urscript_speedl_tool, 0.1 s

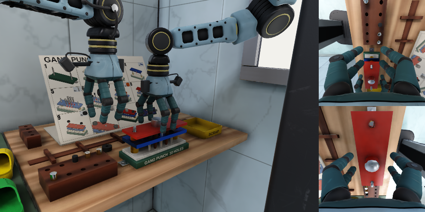R -2 199 584, 0 100 0, 66 0 -75, 79, tips 19 -48 131, 19 48 131, -19 48 131, -19 -47 131. L -121 145 479, 0 100 0, -66 0 75, 37, tips 19 26 131, 19 -27 131, -19 -26 131, -19 26 131. Base. Camera 295, 1 25 97, 100 -3 0

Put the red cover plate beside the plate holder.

speedl(in_tool([-0.001, 0.000, 0.008, 0.00, 0.00, 0.00]), a=5) # right
rq_move(75) # right
set_thumb([0.000, 0.016, 0.000]) # right
set_index([0.000, -0.009, 0.003]) # right
set_middle([0.000, -0.009, 0.006]) # right
set_ring([0.000, 0.017, 0.000]) # right
speedl(in_tool([0.000, 0.000, 0.000, 0.00, 0.00, 0.00]), a=5) # left
rq_move(170) # left
set_thumb([0.000, 0.000, 0.000]) # left
set_index([0.000, 0.000, 0.000]) # left
set_middle([0.000, 0.000, 0.000]) # left
set_ring([0.000, 0.000, 0.000]) # left
set_base([0.000, 0.000, 0.00])
